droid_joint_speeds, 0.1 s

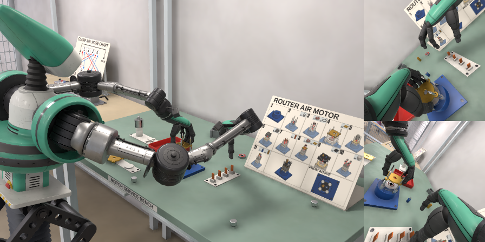R joints 66 50 -38 64 110 -77 -64, 611 -300 122, 14 30 -95, 40 86 33, 80, tips 15 -12 123, 21 60 125, 4 106 125, -13 107 122, -28 103 103. L joints 99 -1 -91 81 54 -81 78, 521 -160 103, 0 1 -100, -99 12 0, 51, tips 15 -15 124, 21 -81 125, 4 -80 125, -12 -81 122, -27 -78 110. Torso joints 231. Base. Camera -436 -1230 722, 63 70 -34, 75 -66 1

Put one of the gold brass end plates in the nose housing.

[0.00, -0.01, 0.00, -0.01, 0.00, 0.00, -0.01, 0.16, 0.000, 0.000, 0.000, 0.000, 0.000, 0.000, 0.000, 0.000, 0.000, 0.000, 0.000, 0.000, 0.000, 0.000, 0.000, -0.10, 0.00, -0.12, -0.02, -0.09, 0.11, 0.07, 0.62, 0.000, 0.000, 0.000, 0.000, 0.000, 0.000, 0.000, 0.000, 0.000, 0.000, 0.000, 0.000, 0.000, 0.000, 0.000, 0.003, 0.000, 0.000, 0.00]
